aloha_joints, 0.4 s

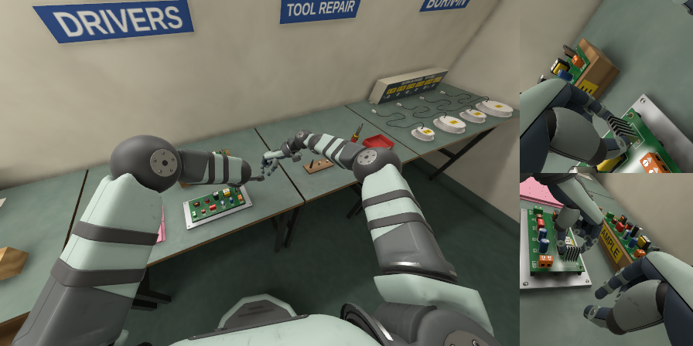R joints 98 22 39 51 -14 -58 -54, 599 -109 107, -32 30 -90, 48 87 12, 4, tips 13 27 104, 13 51 106, 6 37 62, -9 34 55. L joints 117 -13 34 84 45 3 22, 576 21 71, 0 0 -100, -97 -26 0, 11, tips 13 -23 104, 12 -57 105, 5 -38 53, -8 -36 47. Torso joints 721. Base. Camera 133 -15 651, 65 -9 -76, -15 -99 0
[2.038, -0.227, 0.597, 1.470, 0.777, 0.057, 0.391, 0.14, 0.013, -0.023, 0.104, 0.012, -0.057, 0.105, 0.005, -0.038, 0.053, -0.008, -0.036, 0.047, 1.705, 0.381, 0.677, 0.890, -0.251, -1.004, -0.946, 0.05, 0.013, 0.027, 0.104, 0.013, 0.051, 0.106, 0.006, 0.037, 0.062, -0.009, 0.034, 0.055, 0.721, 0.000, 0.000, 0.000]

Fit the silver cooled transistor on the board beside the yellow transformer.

[2.023, -0.228, 0.592, 1.456, 0.773, 0.059, 0.384, 0.00, 0.014, -0.034, 0.101, 0.014, -0.046, 0.102, 0.005, -0.037, 0.053, -0.008, -0.035, 0.047, 1.705, 0.382, 0.677, 0.889, -0.251, -1.006, -0.946, 0.05, 0.013, 0.027, 0.104, 0.013, 0.052, 0.106, 0.006, 0.036, 0.062, -0.009, 0.034, 0.055, 0.721, 0.000, 0.000, 0.000]
